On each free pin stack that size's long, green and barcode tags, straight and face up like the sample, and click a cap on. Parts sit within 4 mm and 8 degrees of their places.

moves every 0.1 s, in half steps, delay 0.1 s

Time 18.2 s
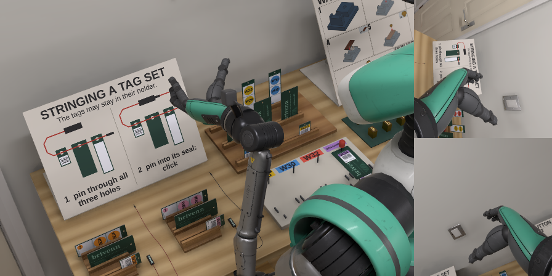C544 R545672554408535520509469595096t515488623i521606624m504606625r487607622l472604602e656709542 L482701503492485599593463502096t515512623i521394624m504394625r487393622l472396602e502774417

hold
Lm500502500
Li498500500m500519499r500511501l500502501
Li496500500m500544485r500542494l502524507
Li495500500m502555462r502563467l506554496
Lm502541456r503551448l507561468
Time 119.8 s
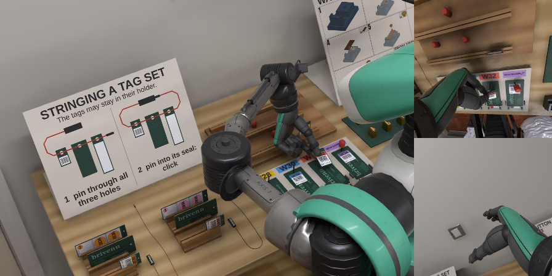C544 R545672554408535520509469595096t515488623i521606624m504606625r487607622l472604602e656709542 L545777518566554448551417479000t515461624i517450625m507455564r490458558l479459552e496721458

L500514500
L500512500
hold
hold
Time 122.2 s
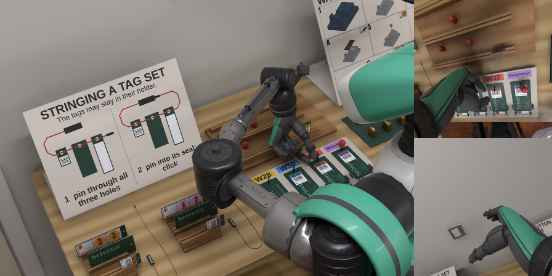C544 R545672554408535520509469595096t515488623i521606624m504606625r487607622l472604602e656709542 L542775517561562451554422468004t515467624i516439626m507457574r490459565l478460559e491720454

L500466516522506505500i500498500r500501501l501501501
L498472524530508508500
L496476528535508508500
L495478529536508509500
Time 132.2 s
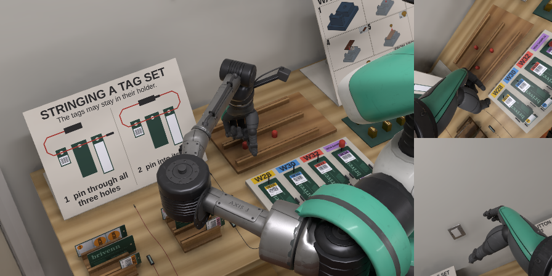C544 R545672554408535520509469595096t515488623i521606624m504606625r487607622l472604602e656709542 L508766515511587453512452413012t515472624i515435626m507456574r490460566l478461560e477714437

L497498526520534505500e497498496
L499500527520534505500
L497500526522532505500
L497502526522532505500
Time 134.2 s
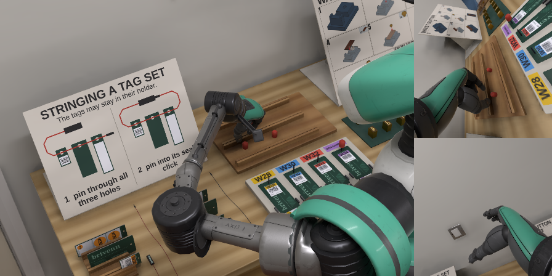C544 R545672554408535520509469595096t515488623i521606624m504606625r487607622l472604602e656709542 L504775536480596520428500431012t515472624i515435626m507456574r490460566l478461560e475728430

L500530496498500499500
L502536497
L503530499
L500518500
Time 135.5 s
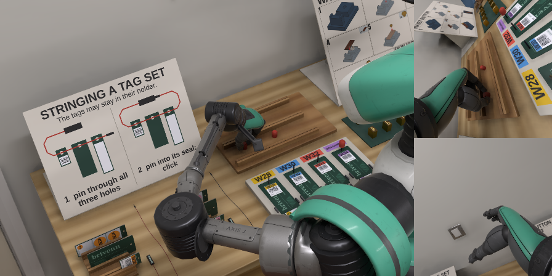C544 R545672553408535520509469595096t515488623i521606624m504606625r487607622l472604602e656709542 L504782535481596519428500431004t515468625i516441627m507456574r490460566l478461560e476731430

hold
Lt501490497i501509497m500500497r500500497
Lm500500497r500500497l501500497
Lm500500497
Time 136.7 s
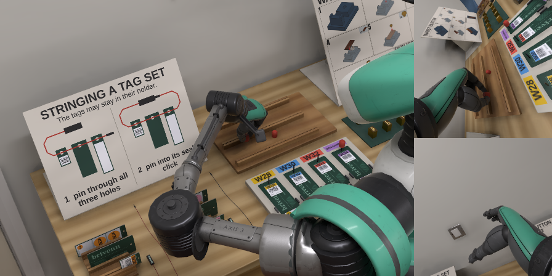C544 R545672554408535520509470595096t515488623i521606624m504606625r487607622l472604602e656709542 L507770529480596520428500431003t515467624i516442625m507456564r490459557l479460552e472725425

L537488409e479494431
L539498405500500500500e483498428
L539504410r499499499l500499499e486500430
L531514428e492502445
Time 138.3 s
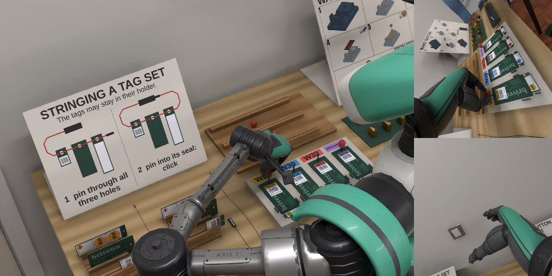C544 R545672554408535520509469595096t515488623i521606624m504606625r487607622l472604602e656709542 L518775503480596520428500431004t515467624i516442625m507455563r490458556l478458551e468727405

hold
hold
L500504500t501486496i502513496r500499500
L500506500t502484495i503516495
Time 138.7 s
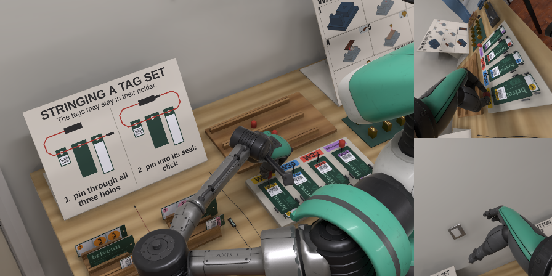C544 R545672553408535520509469595096t515488623i521606624m504606625r487607622l472604602e656709542 L518775503480596520428500431003t515467624i516442625m507455563r490458556l478458551e468727405

L501508498
L500508500t502484495i503516494
L500510500
L500512500
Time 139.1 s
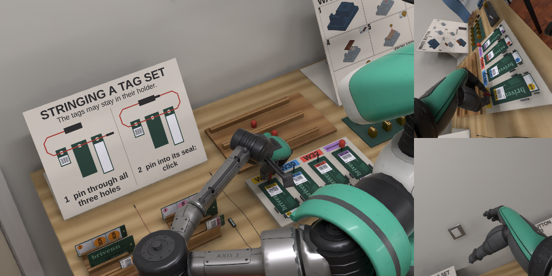C544 R545672553408535520509469595096t515488623i521606624m504606625r487607622l472604602e656709542 L518776503480596520428500431003t515467624i517443626m507455563r490457556l478458551e469727405

L500516500
L498518499
L498516499
hold
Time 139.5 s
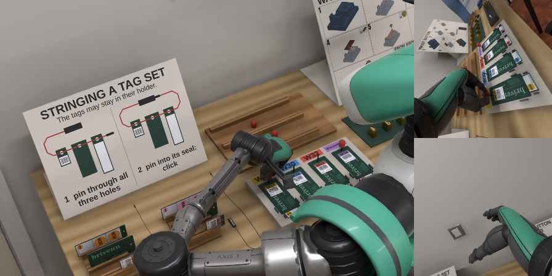C544 R546672553408535520509469595096t515488623i521606624m504606625r487607622l472604602e656709542 L518777503480596521428500431003t514467624i517443626m507455563r490457556l478458551e469728405

L498508499t504484495i501514495
L498500499
L499498502
L499498502t505483494
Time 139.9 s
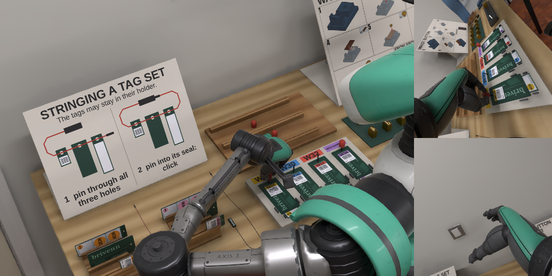C544 R545672554408535520509469595096t515488623i521606624m504606625r487607622l472604602e656709542 L518777503480596520428500431003t514467624i516443626m507455563r490457556l478458551e469728405

hold
hold
L500498500t501492498i501508498
Lt499500500i500501500
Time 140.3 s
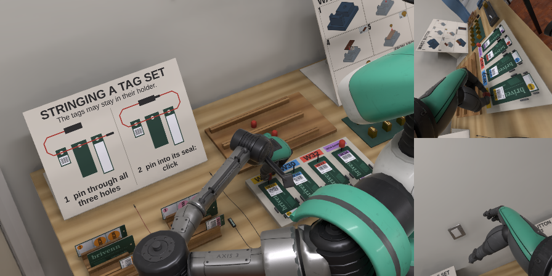C544 R545672553408535520509469595096t515488623i521606624m504606625r487607622l472604602e656709542 L518776503480596520428500431003t516467624i516442626m507455562r490457556l478458551e469727405

Lt499501500i500499500
Lt500502500
Lt500502500i500498500
Lt500502500i500497500
Lt500505500i499493499m500501504r500501504l500502503
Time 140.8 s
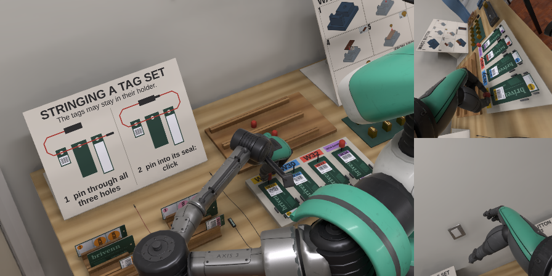C544 R545672553408535520509469595096t515488623i521606624m504606625r487607622l472604602e656709542 L518776503480596520428500431008t515470625i516440626m507455563r490457556l478458551e469727405

Lt500503500l500501503
Lt500501500m499501508r500502507l501502506
Li500499500m499500505l501500504
L500490500m499500504r500499503l500500503
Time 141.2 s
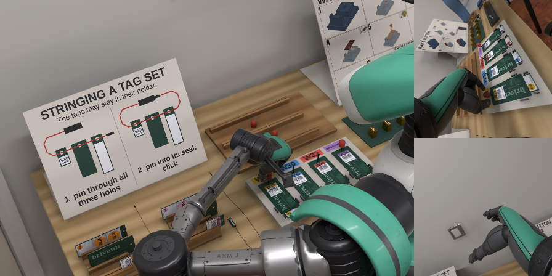C544 R545672553408535520509469595096t515488623i521606624m504606625r487607622l472604602e656709542 L518776503480596520428500431013t515473625i515433625m506456570r490459563l478460556e469727405

L500472500m500500502r500500502l500500502
L498460515m500500502r500500502
L494458543m500500502r500501502
L491464570498500499500m500500502l501500501
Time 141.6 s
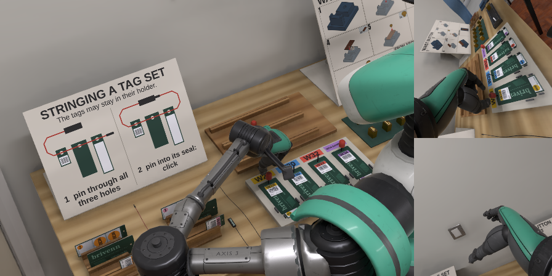C544 R545672553408535520509469595096t515488623i521606624m504606625r487607622l472604602e656709542 L517770507480596520428500431012t515472625i515434625m506457572r490459565l478460558e468725409

L486470591m500500502e513484579
L485480601499500497500l500501501e519488584
L485492604l500501501
L486502602
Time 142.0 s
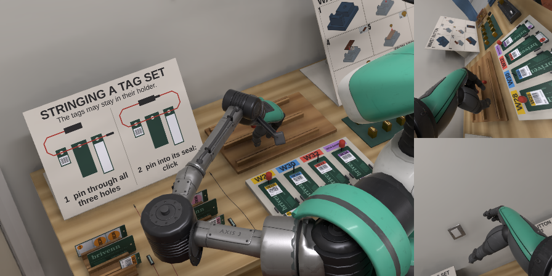C544 R545673554408535520509470595096t515488623i521606624m504606625r487607622l472604602e656709542 L514765527482597518428500431012t515472625i515434625m506457574r490460566l478461559e472723426

L485506604500500500500
L485510604
L486516602500500500500
L489530581
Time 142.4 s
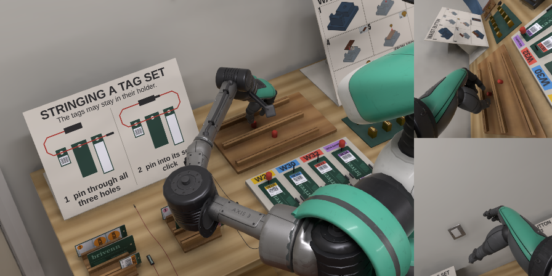C544 R545672554408535520509469595096t515488623i521606624m504606625r487607622l472604602e656709542 L511767549483597517428499431012t515472625i515434625m506457574r490460566l478461560e483724444

L494544547
L496542519
L497522505503498499500
hold
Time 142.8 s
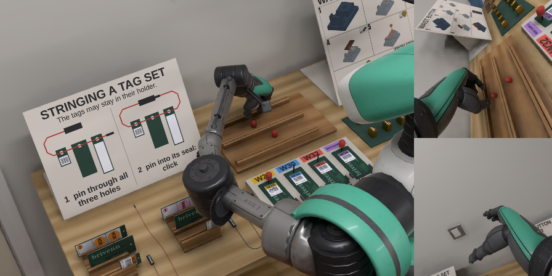C544 R545672554408535520509469595096t515488623i521606624m504606625r487607622l472604602e656709542 L511775555483597517428500431012t515472625i515434625m506457574r490460566l478461560e488728449

L498500499500500500500
hold
hold
L500516500e500500500
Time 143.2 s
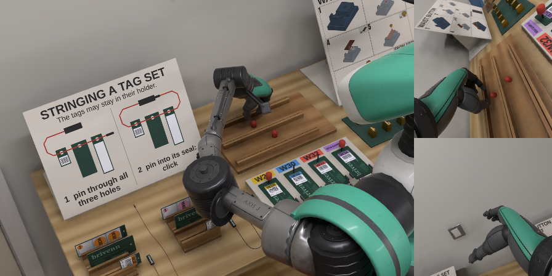C544 R545672554408535520509470595096t515488623i521606624m504606625r487607622l472604602e656709542 L511775555483597517428500431012t515472625i515434625m506457574r490460566l478461560e488728449

L500534500
L500540500
L501534498498500499500
L500518500
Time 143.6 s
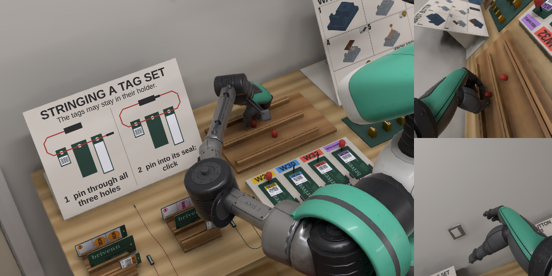C544 R545672554408535520509470595096t515488623i521606624m504606625r487607622l472604602e656709542 L511782555483597517428500431012t515472625i515434625m506457574r490460566l478461560e489730450

L500506500
hold
Lt500497500i500502500
Lt500494500i500504500
Li500505500
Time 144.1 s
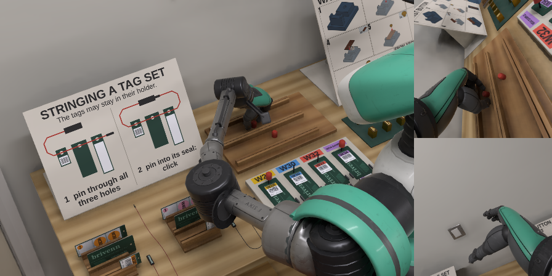C544 R545672553408535520509469595096t515488623i521606624m504606625r487607622l472604602e656709542 L510783555484597516428500431010t515471625i515435625m506457574r490460566l478461560e489731450

Lt500495500i500505500
Lt500495500i500505500
Lt500497500i500501500
Lt500496498i501504498
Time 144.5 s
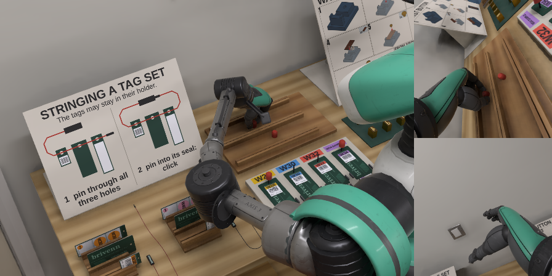C544 R545672554408535520509469595096t515488623i521606624m504606625r487607622l472604602e656709542 L511783555484597517428500431003t515466625i515439626m506457574r490460566l478461560e489731450

Lt501492497i502509497m500500497r500500497l501500497
Lt501492497
Li501508498m500500497r500500497
Lm500500497r500500497l501499497
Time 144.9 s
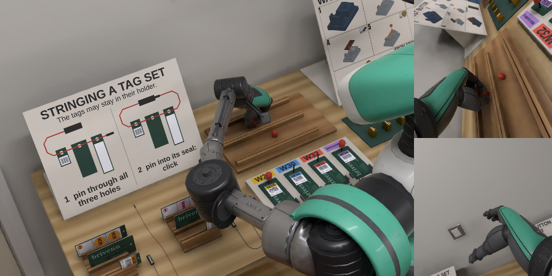C544 R545672554408535520509469595096t515488623i521606624m504606625r487607622l472604602e656709542 L510783555483597516428500431002t515465624i516440625m506456571r490460563l479461557e489731450

Lm500500497
Lm500500497r500500497
L500492500m500500497r500499497l500500498
L502466497
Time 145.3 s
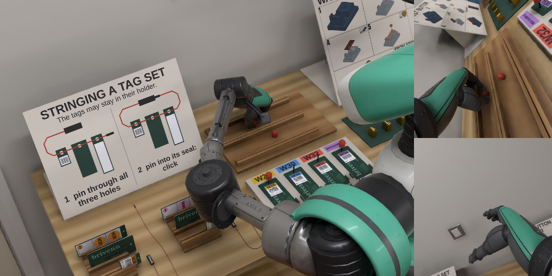C544 R545672554408535520509469595096t515488623i521606624m504606625r487607622l472604602e656709542 L510783555483597516428500431002t515465624i516440625m506456568r490460560l479460554e489731450

L505436491m500500497r500499497l500500498
L517430466
L531442437m500500497r500499498l500499499e456470452
L542466413500500500500e449478439
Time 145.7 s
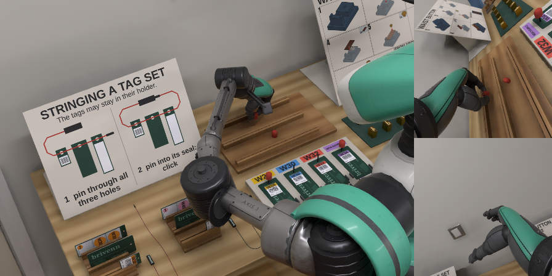C544 R545672554408535520509470595096t515488623i521606624m504606625r487607622l472604602e656709542 L513771551483597517428500431002t515465624i516440625m506456565r490459557l479460552e483725444

L546486405e454490435
L551502400m500499499r499499499l500499499e462500437
L552500403e468496439
L552502403
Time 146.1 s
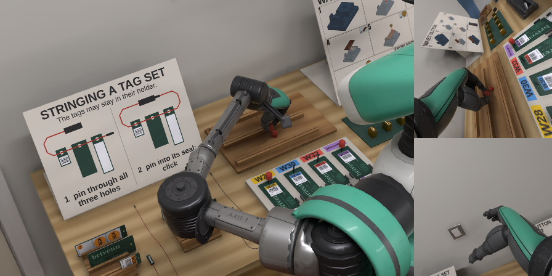C544 R545672553408535520509469595096t515488623i521606624m504606625r487607622l472604602e656709542 L523768531483597518428500430003t515465624i516440625m507455563r490458556l478459551e475723431

L549504404
L539512421498500499500
L527520447
L515518474
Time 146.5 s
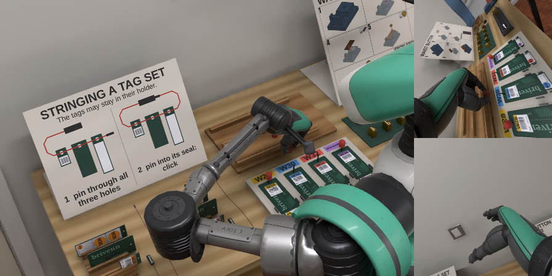C544 R545672553408535520509469595096t515488623i521606624m504606625r487607622l472604602e656709542 L532769514483597518428500430003t515465624i516440625m507455563r490457556l478458551e471725422

hold
hold
hold
L499506497
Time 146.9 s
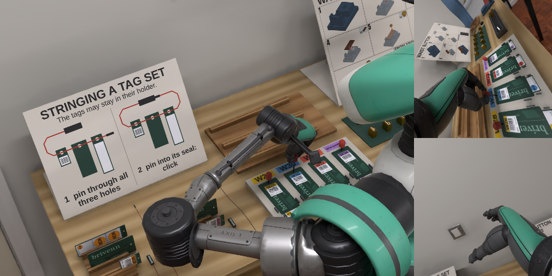C544 R545672554408535520509470595096t515488623i521606624m504606625r487607622l472604602e656709542 L533771512483597517428500430003t515465624i516440625m507455563r490457556l478458551e471725422

L497512496
L497516496
L499514497
L500512500
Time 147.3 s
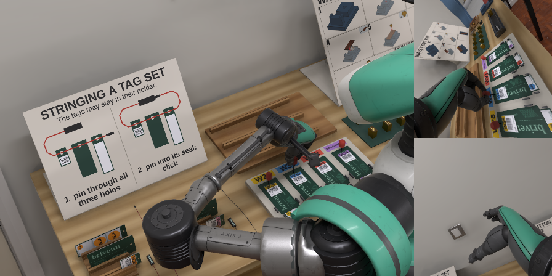C544 R545672553408535520509469595096t515488623i521606624m504606625r487607622l472604602e656709542 L533774511483597517428500430003t515465624i516440625m507455563r490457556l478458551e471727421

L500510500
hold
hold
hold
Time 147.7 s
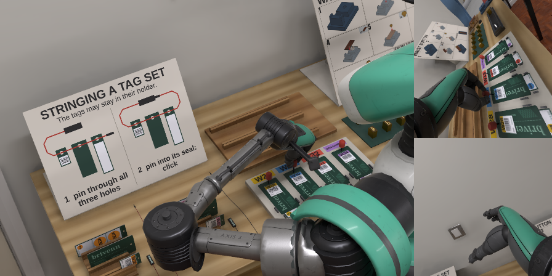C544 R545672553408535520509469595096t515488623i521606624m504606625r487607622l472604602e656709542 L533775511483597517428500430003t515465624i516440625m507455563r490457556l478458551e471727421

Lt502492498
L502502501
L501502503
L501502503
